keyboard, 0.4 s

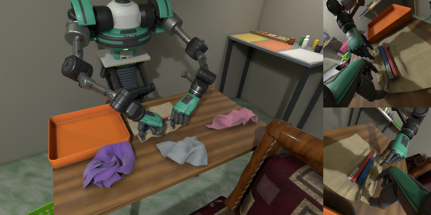R -36 525 574, -1 100 -1, 90 1 44, 36, tips 15 11 124, 15 82 125, 6 44 74, -10 40 66, -22 40 59. L 82 523 651, -1 100 0, 79 0 62, 36, tips 15 -11 124, 15 -82 125, 7 -43 74, -10 -40 66, -21 -39 60. Base. Camera 541, 0 56 83, 100 -1 0

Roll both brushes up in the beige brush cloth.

R> d1 f1 x1 L> f2
